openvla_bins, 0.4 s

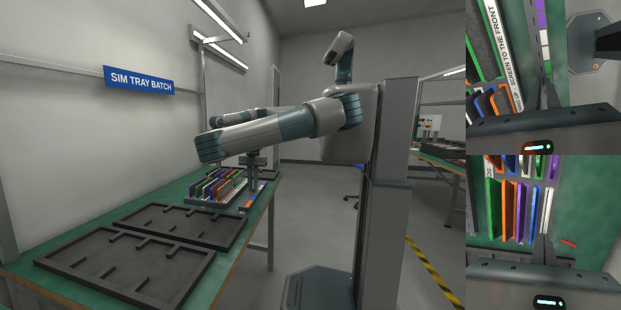R -85 66 1230, 2 98 19, -93 -5 36, 2. L 97 164 1004, 2 98 19, 93 5 -36, 14. Base. Camera 1193, -2 -98 -19

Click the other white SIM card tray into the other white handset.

128 129 129 128 128 128 27 128 128 128 128 128 128 0 128 128 128
